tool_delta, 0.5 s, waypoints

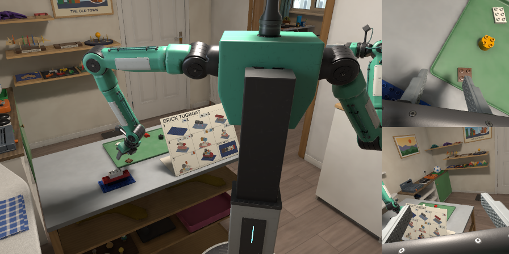R 616 304 1350, -86 7 50, 50 2 86, 110. L -357 818 1280, -45 81 38, 64 0 77, 56. Base. Camera 1700, -1 46 89, 100 1 0

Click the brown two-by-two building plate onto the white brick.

R500500501500500500500 L504548543507485488500 B500500500
